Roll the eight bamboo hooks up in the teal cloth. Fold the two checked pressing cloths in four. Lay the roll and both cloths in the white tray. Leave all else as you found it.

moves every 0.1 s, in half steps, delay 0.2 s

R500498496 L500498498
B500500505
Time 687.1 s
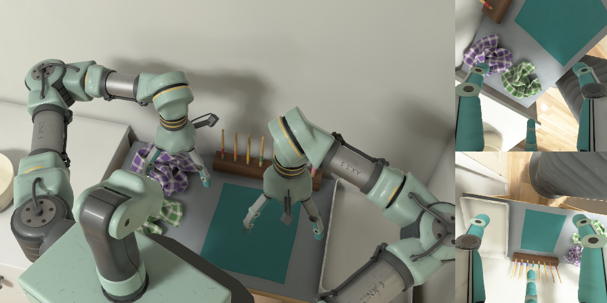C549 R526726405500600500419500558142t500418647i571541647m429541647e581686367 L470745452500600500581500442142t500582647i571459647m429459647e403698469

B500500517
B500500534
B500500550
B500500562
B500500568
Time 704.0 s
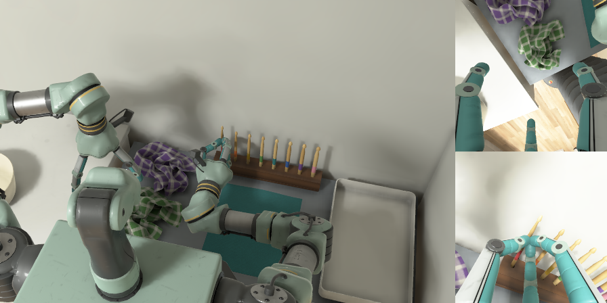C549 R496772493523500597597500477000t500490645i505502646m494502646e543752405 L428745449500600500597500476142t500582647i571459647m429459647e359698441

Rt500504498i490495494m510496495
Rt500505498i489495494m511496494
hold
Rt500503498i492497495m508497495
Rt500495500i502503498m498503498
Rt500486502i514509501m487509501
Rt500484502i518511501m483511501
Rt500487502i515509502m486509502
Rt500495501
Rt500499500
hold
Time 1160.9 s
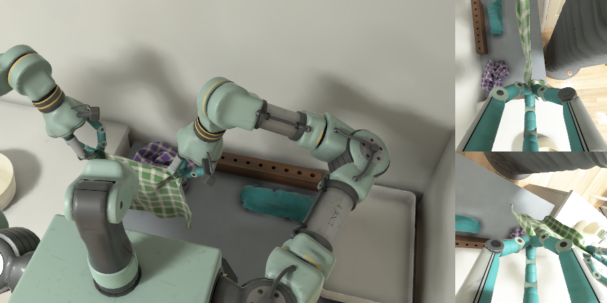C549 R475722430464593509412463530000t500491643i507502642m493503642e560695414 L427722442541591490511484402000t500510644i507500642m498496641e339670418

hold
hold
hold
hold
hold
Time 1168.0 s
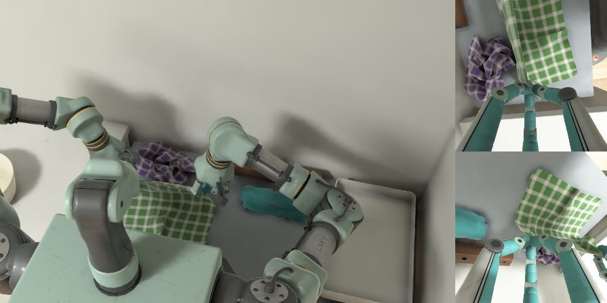C549 R485772454478596516408474529000t500491643i507502642m493504642e555735407 L433774462528596499510496401000t500510644i507500642m498496641e358686439

R497520470508502496500 L497520468
R497522468508500496500 L497522468506498502500e496520500
R495520468508500496500 L497522468e492528498
R496522466506500496500 L499520468506498502500e490530498
R495522468506502496500 L499520470504496502500
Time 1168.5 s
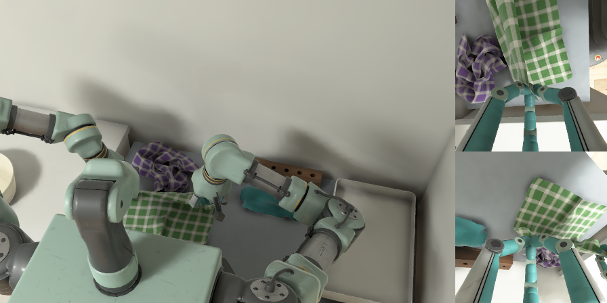C549 R484777449480596522408475528000t500491643i507502642m493504642e556739404 L433779456527596503511500401000t500510644i507500642m498496641e357689439

R497520470508502496500 L499518470506496502500
R497520470508500496500 L499518472
R497520472508500496500e497532480 L499516472506498502500
R497520472508500496500e495532480 L499516474
R495522472508502498500e495530480 L499516476506498502500
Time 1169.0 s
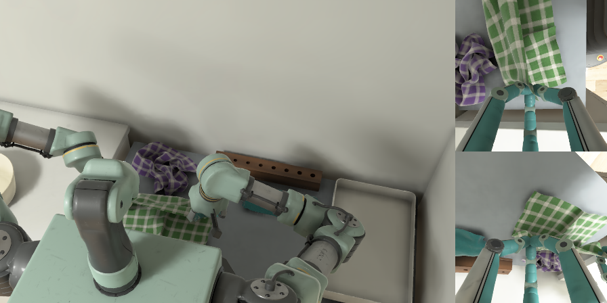C549 R483782442484595527407476528000t500491643i507502642m493504642e556744401 L432784450525597507513504401000t500510644i507500642m498496641e356693438

R495520474508502496500e497526482 L499516476
R497520474508502496500e497524484 L501516476506496502500
R497518478508500496500 L501514478
R497518478508500496500i476488482 L501514480506496502500
R497516480508500496500 L501512482
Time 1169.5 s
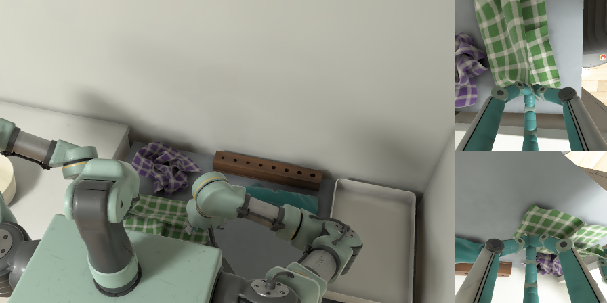C549 R482787438486593533407476527000t500491643i507502642m493504642e555749397 L432788446524597511515507401000t500510644i507500642m498496641e356697439

R497516482508500496500 L501512484506498502500
R499514484508502496500 L501512486
R499514486508502496500 L501512488506498502500
R499512486508502496500 L501512488
R499510486 L500510490506496502500
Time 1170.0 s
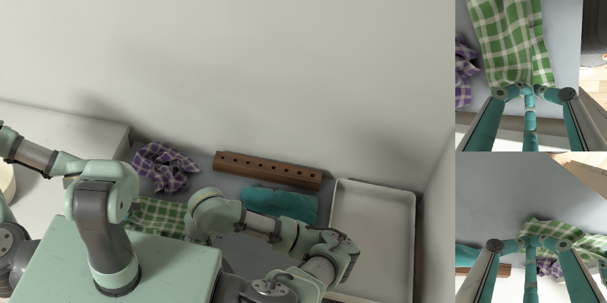C549 R482791435489592538406477526000t500491643i507502642m493503642e554753394 L432791443522596514517511402000t500510644i507500642m498496641e357700439

R500506490506500498500 L500508492
L500502496502498500500
hold
hold
hold
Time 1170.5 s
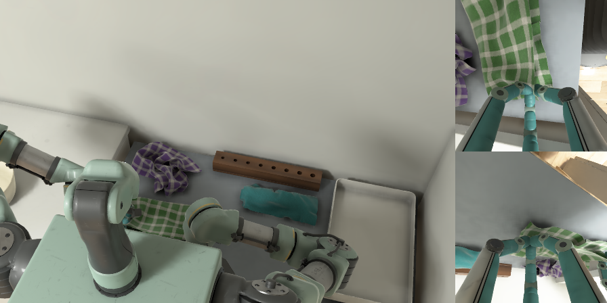C549 R482792434490591541406478526000t500491643i507502642m493503642e553755393 L431792443522596516518512402000t500510644i507500642m498496641e358702439

hold
R502498494 L498498492
R505498488 L497498488
R505498484 L497498484
R503498484 L497498484
R503498486 L499498484
R503498488 L497498486
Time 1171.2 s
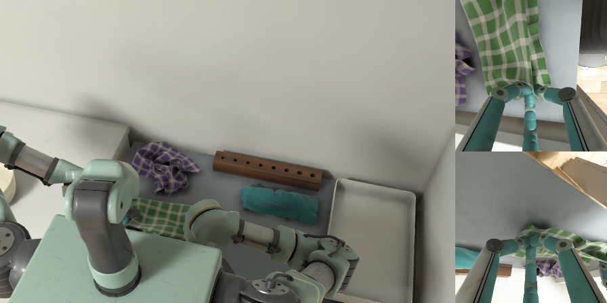C549 R482792432490591541406478526000t500491643i507502642m493503642e554756392 L431792441522596516518512402000t500510644i507500642m498496641e357702439

R501502488 L499500488e492516494
R501504488 L499502488e494518494
Le494518494
R500500494
hold
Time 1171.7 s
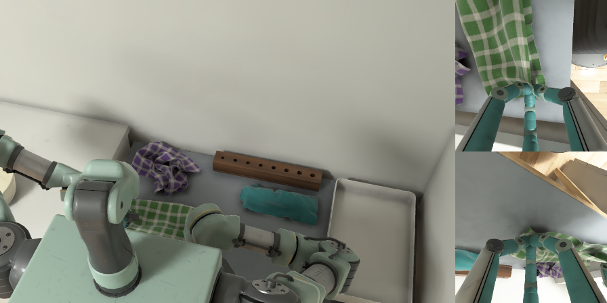C549 R482793430490591541406478526000t500491643i507502642m493503642e554757391 L430793439522596516518512402000t500510644i507500642m498496641e356705438

L500498498
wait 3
Lt500481488i476509482m519513484
Lt500483490i478508485m517512487
Ri477489482 Lt500484491i480508486m516512488
Rt500513493i483492489m517491489 Lt500489494i486505491m510508493
R500496498t500502499i496500499m504499499 L502496498t500499499i497498499m498501500
Rt500494503i506506504m494504504 Lt500506502i506493504m489496505
Rt500493503i508507504m492505504 Lt500506502i508492504m487495505
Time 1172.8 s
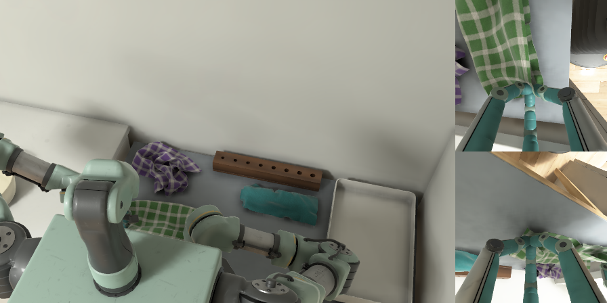C549 R482793430490591541406478526002t500490644i508502643m493504643e554757391 L430793439522596516518512402000t500511645i508500643m498496642e355705437

Rt500493503i508507504m491505504 Lt500506502i507492503m489495504
Rt500494501i506504502m494504502 Lt500505501i506495502m493497502
R502496498t500495500i504503500m495503500 L500496498t500505500i504497500m495497500
Rm497502499
Lm498499500
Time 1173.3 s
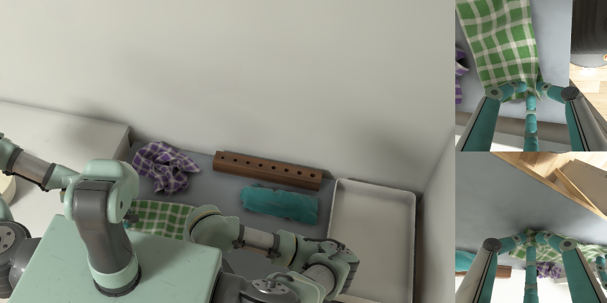C549 R482793430490591541406478526023t500480647i516510647m483510647e554757391 L430793439522596516518512402022t500519647i517490647m484491647e355705438

R500496496t500497500i503502500m497502500 Lt500503500i503498500m497498500
R500494496t500496500i504502500m496502500 L502496498t500504500i504498500m496498500
Ri504502500 L500494496i504498500
R504492494 L496490492
R506490490 L493488488t500501500
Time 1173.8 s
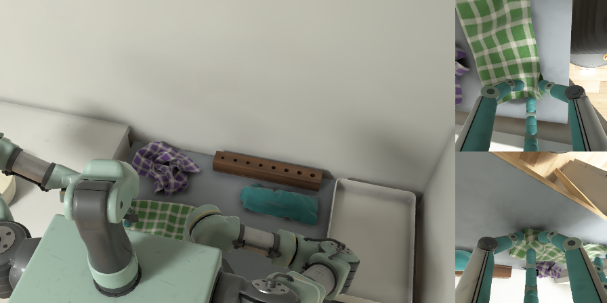C549 R482792430490591541406478526033t500476647i521512647m479512646e554756391 L430792439522596516518512402032t500524647i521488646m479488646e355705437

R509486486 L489486485
R511482482 L487482483
R509478482 L487478485
R509474484 L488474489
R507468488 L492468494
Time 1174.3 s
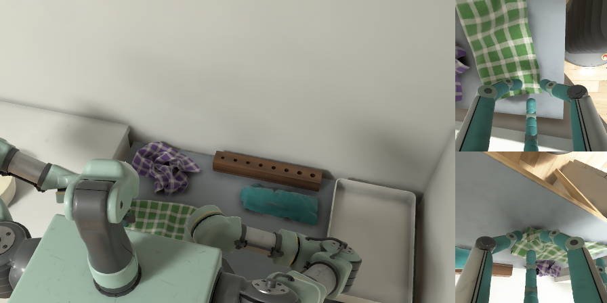C549 R483790428490591541406478526035t500475647i522513647m478513646e556755391 L428790437522596516518512402034t500525647i522487646m478487646e352704436

R507462488 L496462496
R506456490 L498456498
R506454490 L498456496
R504466492 L500466496
R502480494
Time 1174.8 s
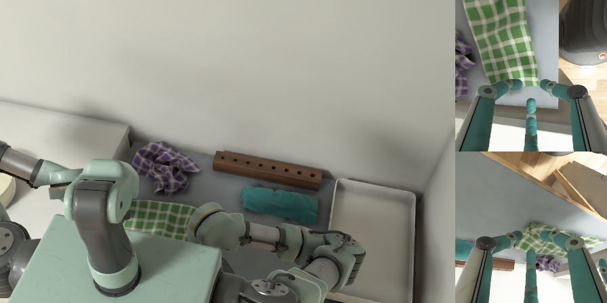C549 R485783426490591541406477526035t500475647i522513647m478513646e557750395 L427783436522596516518512402034t500525647i522487646m478487646e350699434

hold
L500496498
hold
hold
hold
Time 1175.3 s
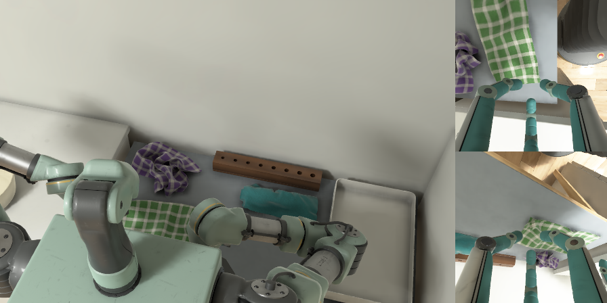C549 R485780425490591541406478526035t500475647i522513647m478513646e557747397 L426780436522596516518512402034t500525647i522487646m478487646e349698434

hold
R500496498
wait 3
R494498504498488494500 L507488516498502502500
R488498509499474488500t500499500i501500500m499501500e485498513 L512478537496504506500
R481498515499464484500e479496519 L518470553494508506500
R481498519499460484500e479496517 L519470559492508508500
R481496519499460482500e479492521 L521470557492508506500
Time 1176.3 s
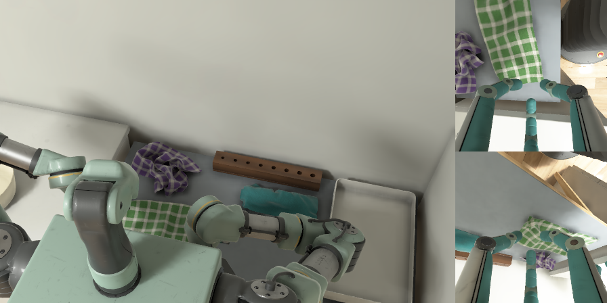C549 R483780427490591539403483516036t500474647i523513647m477513646e556747399 L428778440520597514516511402034t500525647i522487646m478488646e351695435

R479496517499460482500t500499500 L521472555492508506500
R479496517499460482500 L524474553492508506500
R479498517497458482500t500499500i501501500m499500500 L524476553492508506500
R479498519497458482500 L526480553492506506500
R479498519499460484500 L526482553492506506500
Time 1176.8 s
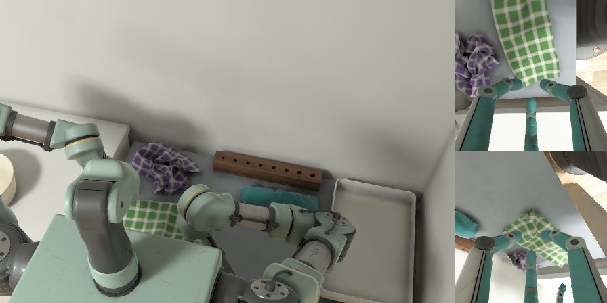C549 R479780431491593535401495487038t500473647i523513647m477513646e551744404 L432773452516598507510505401034t500525647i522487646m478488646e358689439

R479498519499460484500 L526484551492506506500e553482526
R479498517499460484500t500499500m499501500 L526486549494508508500
R477498519499460482500 L526490547494508508500
R477498519499460482500t500499500i501501500e467498517 L528492547494508506500
R477498519499460482500e465500516 L532496546496510506500
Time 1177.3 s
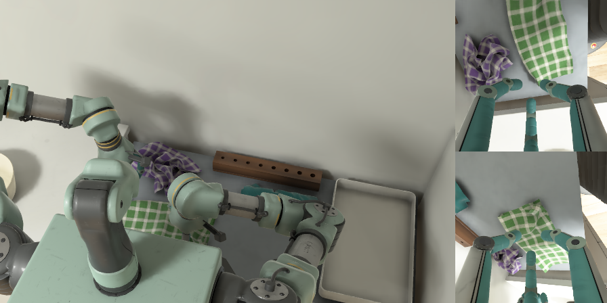C549 R474781435493595531409507459040t500472647i524514647m476514647e545742408 L437771463512599500505499400034t500525647i522487646m478488646e367685444

R479498519499460482500 L536498546500512506500t500499500i499500500m501500500
R477498519499460482500 L544500544502514506500
R477498519499460482500 L554502543504514506500
R475500521499460484500 L562504541504516506500
R475502521499460484500 L566506537504516506500
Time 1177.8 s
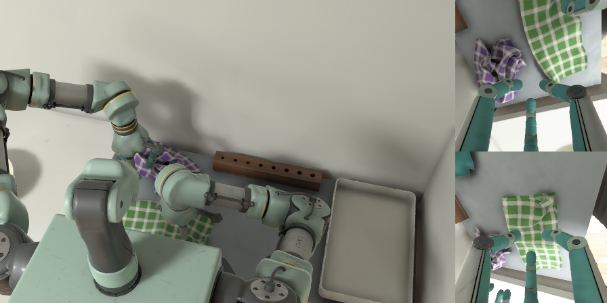C549 R469781440498596529428518433041t500472647i525515647m475514647e538741412 L445771474507600498495498400033t500524647i521487646m479488646e380685449

R473504525499460484500 L568508537502516506500
R471506525499460482500e454508508 L569508533502514506500
R469510527499462482500 L567510531502514504500t500496498i495503498m505503498
R469512525499462484500 L563510527504516504500t500499500i500501500m500501500
R471514525499462484500 L557510523504516504500t500496499i496503498m504503498
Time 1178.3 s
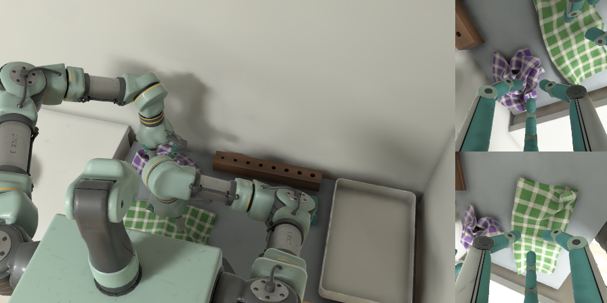C549 R464783445501596527450524417041t500472647i525515647m475514647e530741414 L458773481503600498485499401031t500524646i520488646m480488646e397687453

R475514521499460484500 L549510518504514506500t500494498i492505497m508505497
R479514515499460484500 L539512516502510504500t500501501i501499501m499499501
R488516509499462484500 L531516513
R492516504501474488500 L528518511502502500500
R498518500 L526518509
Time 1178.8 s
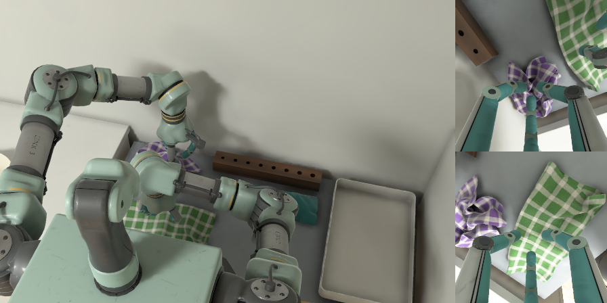C549 R459786450505596526478527406041t500472647i525515647m475514647e522742415 L467776486500600499477499403025t500521646i518490646m483490646e410690454

R498518498e493522488 L522520509t500501500
R500518498500498500500e495524486 L520524507
R500520496 L516526505
R502520498 L512526503
R502514496
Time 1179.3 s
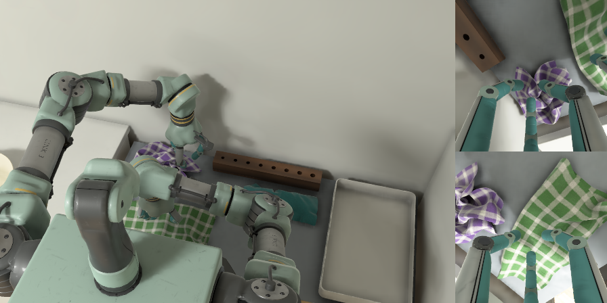C549 R458791450506596527485527405041t500472647i525515647m475514647e520746413 L472782488500600500476500403030t500523647i520488646m480489646e416695453

L502508498
R500500496
R500498498
hold
hold
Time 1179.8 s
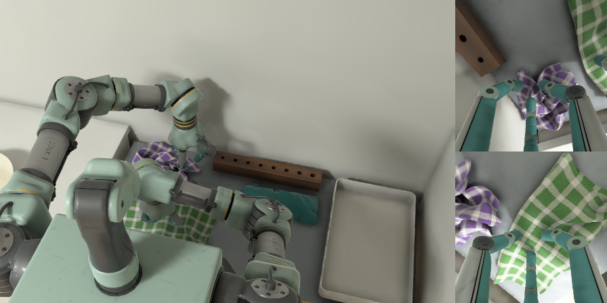C549 R458793450506596527485527405041t500472647i525515647m475514647e520747412 L472784488500600500476500403030t500523647i520488646m480489646e417697453

R500498498
R500500498
R502504500
R502506500
R502506500
R502506500
R500506500
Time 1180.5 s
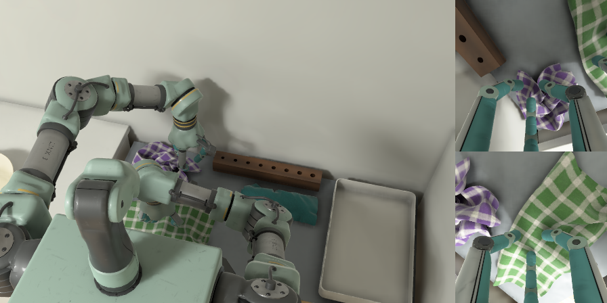C549 R458794451506596527485527405041t500472647i525515647m475514647e520748411 L472784488500600500476500403030t500523647i520488646m480489646e417697453

R502508500
R502508498t500503499i498498499m502499500
R502506498t500507498i493496498m506496498
R502504496t500513495i485492494m514492494
Rt500520491i476487487m523487488
